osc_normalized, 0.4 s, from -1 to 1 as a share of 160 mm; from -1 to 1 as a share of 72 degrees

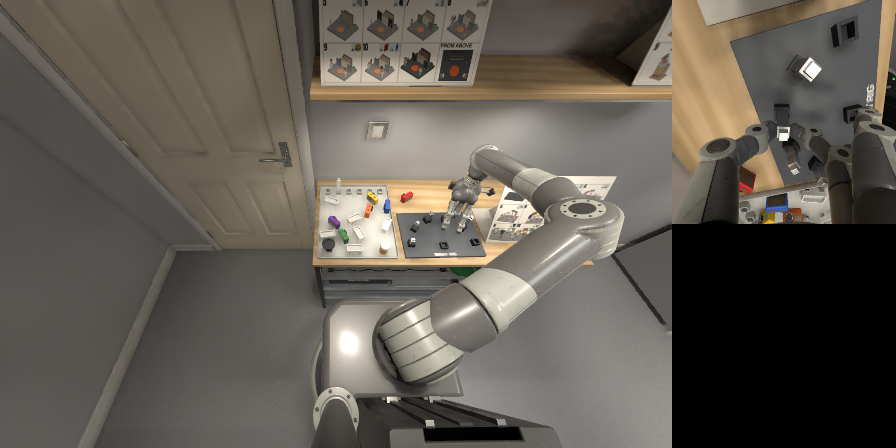R 601 -361 97, -4 2 -100, -96 28 4, 12, tips 0 -20 175, 30 103 173, 0 15 176, -30 98 175. Base. Camera 10 155 896, 55 -1 -84, -1 -100 0

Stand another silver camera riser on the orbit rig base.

[0.001, -0.003, -0.027, 0.000, 0.000, 0.000, 1.00, 0.000, -0.094, 0.038, 0.000, -0.036, 0.020, 0.000, 0.154, 0.079, 0.000, 0.000, 0.000, 0.000, 0.000, 0.000]
